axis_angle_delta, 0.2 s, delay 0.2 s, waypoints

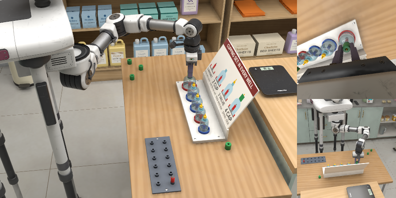R 747 33 96, 0 0 -100, 36 93 0, 22. Base. Camera 163 -1193 991, 24 76 -61, 95 -31 -2

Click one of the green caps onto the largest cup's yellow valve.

position: 0.0 0.0 -0.8; rotation: -0.06 0.11 0.99 0.1; gripper: 0.0
base: 0.0 0.0 0.0
